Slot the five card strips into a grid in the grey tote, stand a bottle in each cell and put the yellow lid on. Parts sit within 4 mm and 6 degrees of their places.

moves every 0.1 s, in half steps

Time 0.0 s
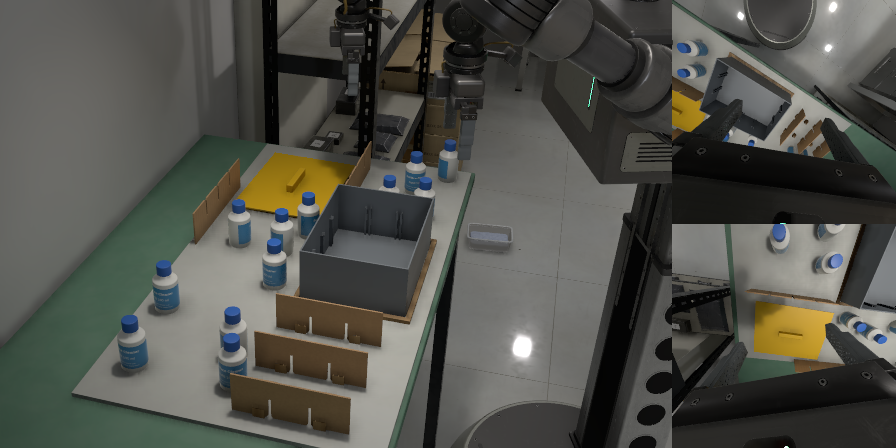C531 R511681694500600500508500400110e551594737 L554661583500600500509500400110e557580523

hold
B500500504
B500500514
B500500528
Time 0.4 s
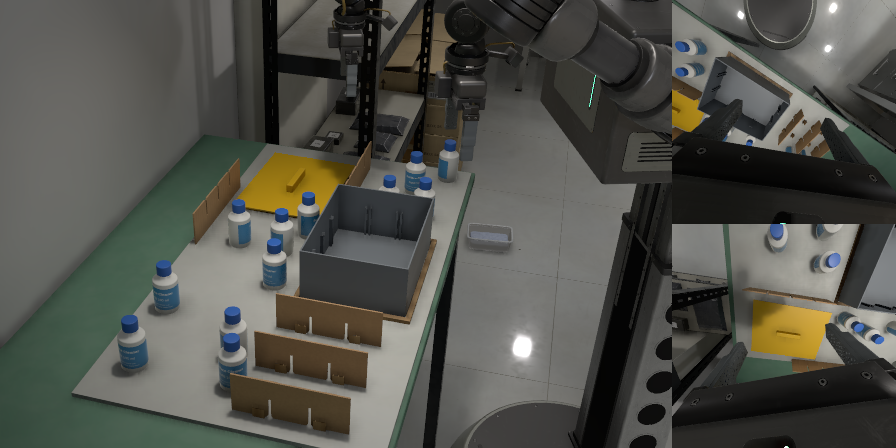C531 R510681692500600500511500401110e550594736 L555661582500600500511500401110e559580521

R499498495 L500500496 B500500542
B500500554
B500500564
L502500497 B500500572
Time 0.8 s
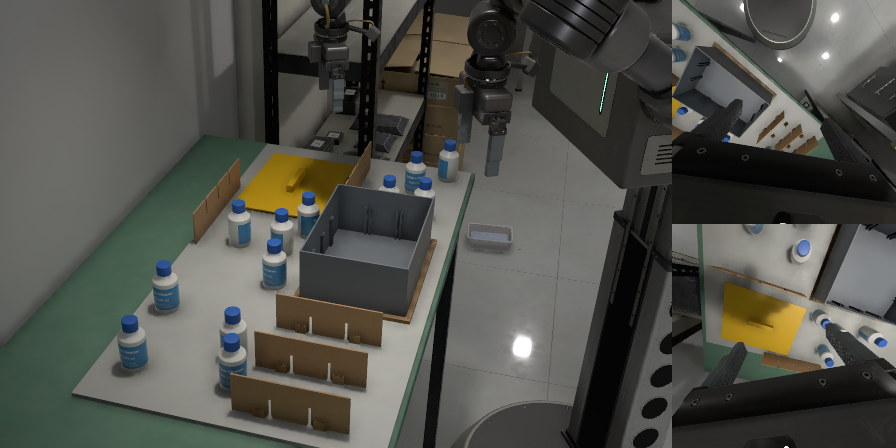C531 R501681672500600500524500403110e534594721 L561661569500600500524500403110e574580510

R501500498 L503500499 B500500577
B500500579
B500500577
B500500574
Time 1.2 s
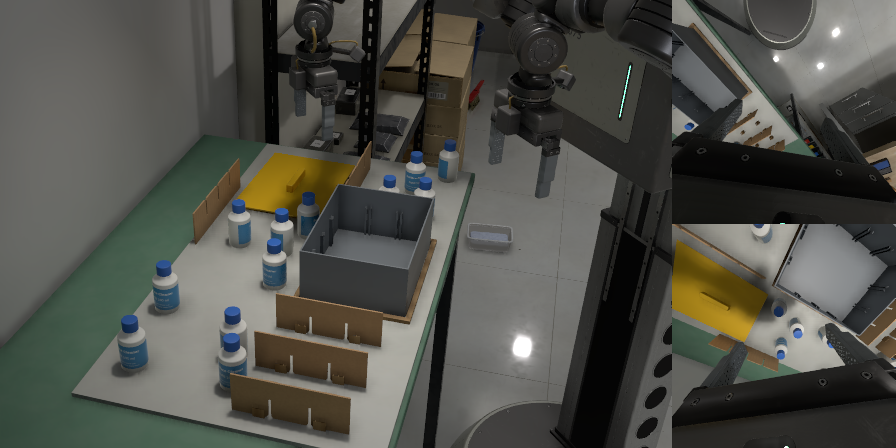C531 R493681635500600500547500412110e514594693 L577661550500600500548500412110e600580497

B500500569
B500500560
B500500550
R500500504 B500500537
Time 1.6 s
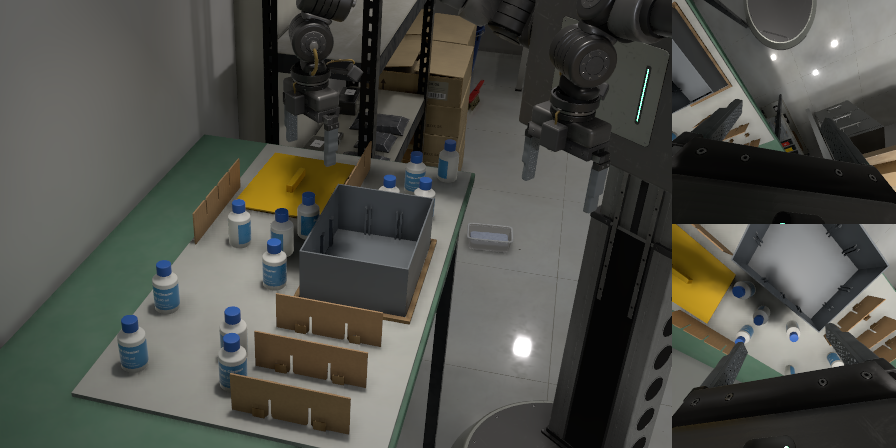C531 R492681609500600500561500421110e503594669 L589661540500600500561500421110e623580491

B500500523
L498500503
R499500506 B500500502
B500500501
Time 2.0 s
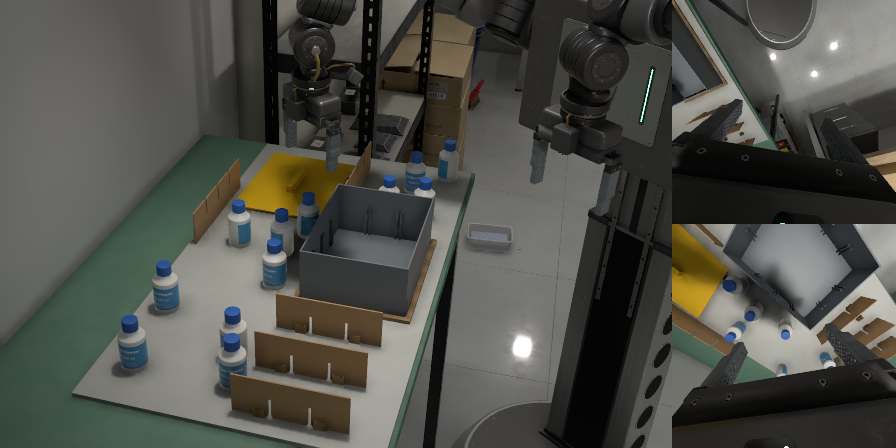C531 R493681606500600500563500423110e501594664 L591661539500600500564500423110e628580490

L499498502 B500500503
B500500506
B500500508
B500500509
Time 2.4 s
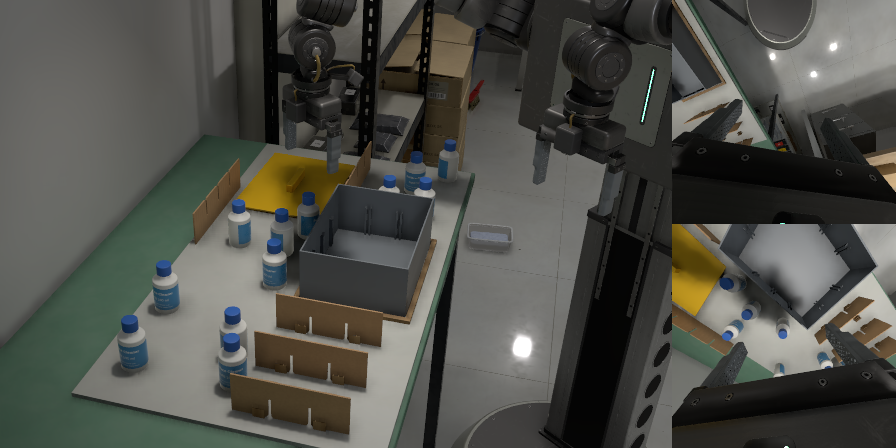C531 R493681603500600500565500424110e501594662 L593661538500600500565500424110e630580490

B500500510
B500500511
B500500513
B500500514
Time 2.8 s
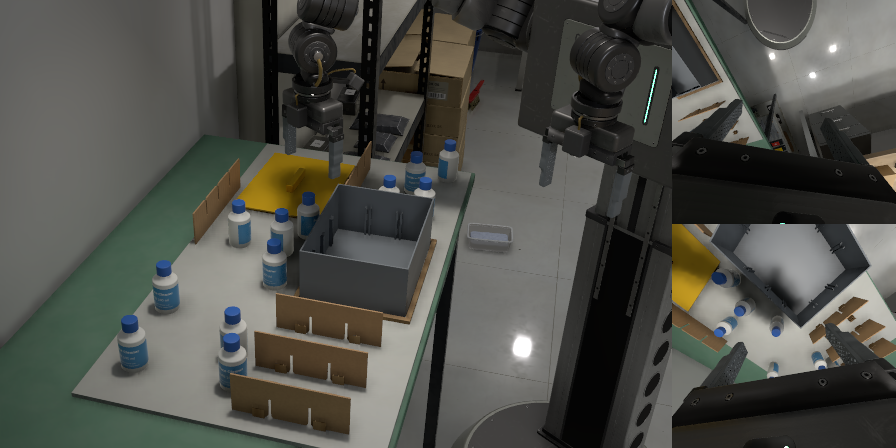C531 R493681598500600500567500426110e499594657 L595661536500600500567500426110e634580490

B500500515
B500500516
B500500517
B500500517
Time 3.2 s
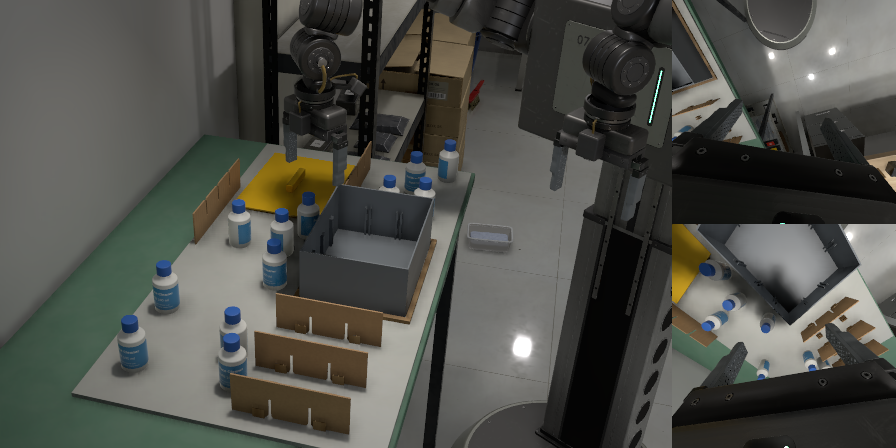C531 R495681591500600500571500429110e498594651 L599661534500600500571500429110e640580490

B500500517
B500500518
B500500519
B500500519
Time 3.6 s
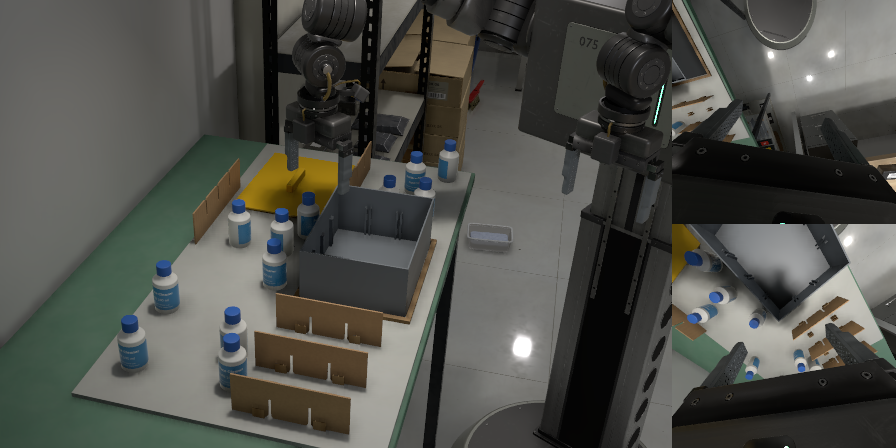C531 R496681584500600500574500433110e496594643 L604661532500600500574500433110e647580490

B500500519
B500500518
B500500518
B500500518
